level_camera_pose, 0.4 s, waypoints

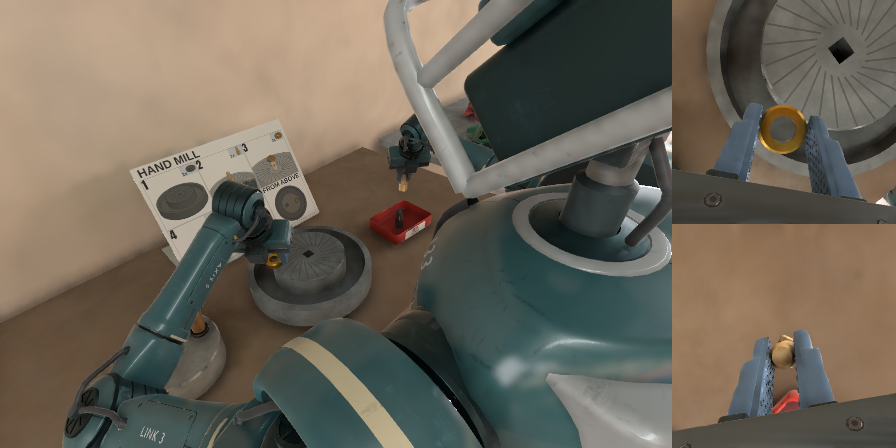R 174 536 956, -3 90 44, 100 0 7, 17. L -154 471 540, 4 90 44, 100 0 -9, 34. Base. Camera 624, -3 59 81, 100 6 0
R543634489497590544600500507017 L462618385504590544600500491034 B500500500

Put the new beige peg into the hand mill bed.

R523622465478590539588500548001 L462618385504590544600500491000
